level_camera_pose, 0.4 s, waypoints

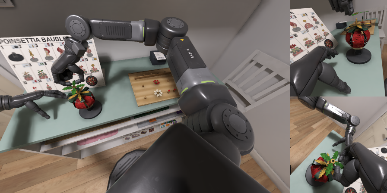R -283 324 289, 2 99 -12, -91 -3 -41, 6, tips 18 31 107, 18 59 108, 6 44 68, -10 41 61, -21 40 55. L -413 448 249, 54 84 -1, -46 29 -84, 96, tips 15 12 123, 21 -106 124, 4 -106 125, -13 -107 122, -28 -104 102. Base. Head -43 49. Camera 1308, 6 80 60, 100 -7 0
R429581322502599488409497459006t500500500i500500500m500500500r500500500l500500500 L397612312554584499454529416096t500500500i500500500m500500500r500500500l500500500 B500500500 E500500

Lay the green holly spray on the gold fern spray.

R429582322502599488409497459002t500501499i500496499 L397612312553585499454529416096
